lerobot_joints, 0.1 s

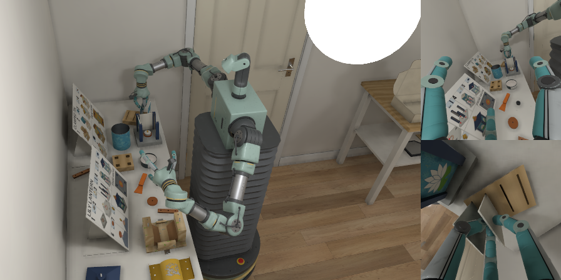R joints 65 80 -79 93 -122 92 -115, 399 -543 107, 0 1 -100, 18 -98 -1, 2, tips 0 -7 147, 10 6 147, -7 4 147. L joints 25 44 4 110 -83 89 -149, 441 203 368, 17 -98 -7, -96 -18 22, 142, tips 0 82 147, 71 -41 147, -71 -41 147. Torso joints 458. Base. Camera 625 1348 1491, -26 -72 -65, -96 27 9
{"right_j1.pos": 65.2, "right_j2.pos": 80.4, "right_j3.pos": -78.7, "right_j4.pos": 92.5, "right_j5.pos": -121.6, "right_j6.pos": 91.5, "right_j7.pos": -115.2, "right_grip.pos": 1, "right_thumb_x.pos": 0.0, "right_thumb_y.pos": -7.1, "right_thumb_z.pos": 146.6, "right_index_x.pos": 9.9, "right_index_y.pos": 6.0, "right_index_z.pos": 146.7, "right_middle_x.pos": -6.8, "right_middle_y.pos": 4.0, "right_middle_z.pos": 146.5, "left_j1.pos": 24.8, "left_j2.pos": 43.7, "left_j3.pos": 3.7, "left_j4.pos": 110.2, "left_j5.pos": -83.1, "left_j6.pos": 88.6, "left_j7.pos": -148.8, "left_grip.pos": 100, "left_thumb_x.pos": 0.0, "left_thumb_y.pos": 82.0, "left_thumb_z.pos": 146.6, "left_index_x.pos": 71.1, "left_index_y.pos": -41.0, "left_index_z.pos": 146.5, "left_middle_x.pos": -71.1, "left_middle_y.pos": -41.0, "left_middle_z.pos": 146.5, "t1.pos": 457.6, "forward.pos": 0.0, "left.pos": 0.0, "turn_left.pos": 0.0}

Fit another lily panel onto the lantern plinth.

{"right_j1.pos": 65.3, "right_j2.pos": 80.5, "right_j3.pos": -78.6, "right_j4.pos": 92.6, "right_j5.pos": -121.7, "right_j6.pos": 91.7, "right_j7.pos": -115.3, "right_grip.pos": 0, "right_thumb_x.pos": 0.0, "right_thumb_y.pos": 4.1, "right_thumb_z.pos": 139.0, "right_index_x.pos": -7.9, "right_index_y.pos": -4.5, "right_index_z.pos": 135.2, "right_middle_x.pos": 10.6, "right_middle_y.pos": -6.5, "right_middle_z.pos": 134.8, "left_j1.pos": 24.8, "left_j2.pos": 43.7, "left_j3.pos": 3.7, "left_j4.pos": 110.3, "left_j5.pos": -83.1, "left_j6.pos": 88.6, "left_j7.pos": -148.8, "left_grip.pos": 100, "left_thumb_x.pos": 0.0, "left_thumb_y.pos": 82.0, "left_thumb_z.pos": 146.6, "left_index_x.pos": 71.1, "left_index_y.pos": -41.0, "left_index_z.pos": 146.5, "left_middle_x.pos": -71.1, "left_middle_y.pos": -41.1, "left_middle_z.pos": 146.5, "t1.pos": 457.6, "forward.pos": 0.0, "left.pos": 0.0, "turn_left.pos": 0.0}
